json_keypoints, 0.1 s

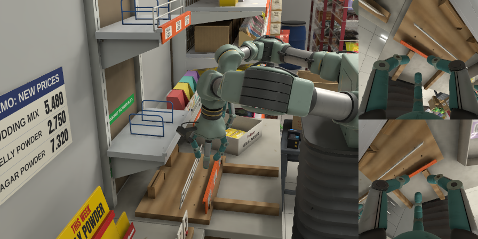R 493 -133 981, 10 16 -98, -90 -40 -16, 44, tips 0 -30 147, 26 15 146, -26 15 147. L 493 144 981, 11 -15 -98, 90 -40 16, 43, tips 0 30 146, 26 -15 146, -26 -15 147. Base. Camera 325 1193 1517, 22 -91 -36, -97 -22 -3
{"right": {"points": [480.4, -151.9, 1099.1, 521.6, -119.9, 986.4, 464.1, -145.8, 976.1], "thumb": [0.0, -29.9, 146.9], "index": [25.6, 14.9, 146.5], "middle": [-26.3, 15.2, 146.6]}, "left": {"points": [479.5, 162.2, 1098.9, 521.3, 131.3, 986.2, 464.1, 156.7, 975.8], "thumb": [0.0, 29.6, 146.3], "index": [25.8, -14.9, 146.2], "middle": [-25.8, -15.0, 146.7]}, "base": [0.0, 0.0, 0.000]}

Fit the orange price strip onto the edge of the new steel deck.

{"right": {"points": [481.7, -125.4, 1066.0, 520.9, -108.3, 949.4, 458.9, -123.7, 943.9], "thumb": [0.0, -30.2, 147.0], "index": [25.8, 15.1, 146.6], "middle": [-26.6, 15.3, 146.7]}, "left": {"points": [482.2, 136.4, 1065.8, 521.3, 119.7, 949.1, 459.1, 134.3, 943.8], "thumb": [0.0, 29.8, 146.3], "index": [26.0, -15.1, 146.3], "middle": [-26.3, -15.3, 146.2]}, "base": [0.0, 0.2, 0.000]}
